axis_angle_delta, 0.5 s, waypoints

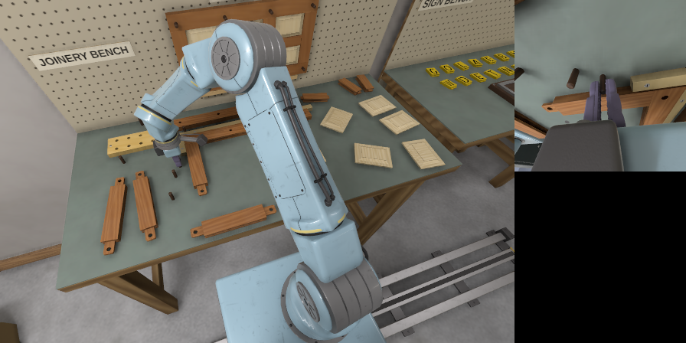R 545 244 32, 0 -2 -100, 100 1 0, 8. Base. Camera 10 161 635, 56 -19 -80, -31 -95 0

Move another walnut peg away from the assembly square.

position: 0.0 0.0 -0.1; gripper: 1.9
